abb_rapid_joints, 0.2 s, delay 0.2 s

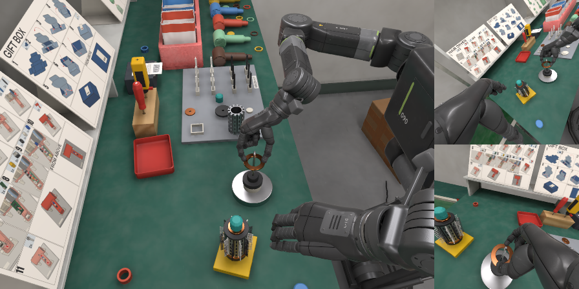R joints 92 28 -85 112 -127 77 -74, 489 17 148, 8 42 -90, 98 -18 0, 25, tips 15 18 124, 16 71 125, 7 45 63, -10 42 56, -22 42 51. L joints 94 64 -45 88 101 -100 4, 436 350 334, -9 -15 -98, -86 50 0, 96, tips 15 12 123, 21 -106 124, 4 -106 125, -13 -107 122, -28 -104 102. Torso joints 321. Base. Camera 594 593 840, -1 -67 -74, -100 6 -3
T_ROB_R: MoveAbsJ [92.5,27.6,-84.6,111.6,-127.2,77.1,-73.8], vmax, fine, tool0;
T_ROB_R: g_MoveTo 25.3;
T_ROB_R: Set_thumb [15.3,17.5,124.5];
T_ROB_R: Set_index [15.7,70.8,125.3];
T_ROB_R: Set_middle [6.7,44.9,62.7];
T_ROB_R: Set_ring [-10.1,42.5,56.1];
T_ROB_R: Set_little [-21.9,41.9,50.9];
T_ROB_L: MoveAbsJ [93.9,63.7,-45.3,87.9,101.1,-100.3,3.6], vmax, fine, tool0;
T_ROB_L: g_MoveTo 96.0;
T_ROB_L: Set_thumb [15.1,12.0,123.1];
T_ROB_L: Set_index [21.1,-105.7,124.2];
T_ROB_L: Set_middle [4.0,-106.2,125.3];
T_ROB_L: Set_ring [-12.5,-106.9,121.5];
T_ROB_L: Set_little [-28.1,-104.4,102.2];
Set_torso [321.5];
Set_base [0.0,0.0,0.0];

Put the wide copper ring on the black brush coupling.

T_ROB_R: MoveAbsJ [88.0,27.9,-87.7,112.2,-133.5,74.5,-71.5], vmax, fine, tool0;
T_ROB_R: g_MoveTo 9.9;
T_ROB_R: Set_thumb [16.0,29.5,122.6];
T_ROB_R: Set_index [16.8,59.8,123.0];
T_ROB_R: Set_ring [-10.5,42.0,56.7];
T_ROB_R: Set_little [-21.5,41.9,50.7];
T_ROB_L: MoveAbsJ [93.9,63.8,-45.3,87.8,101.2,-100.3,3.5], vmax, fine, tool0;
Set_base [0.0,-0.1,0.0];
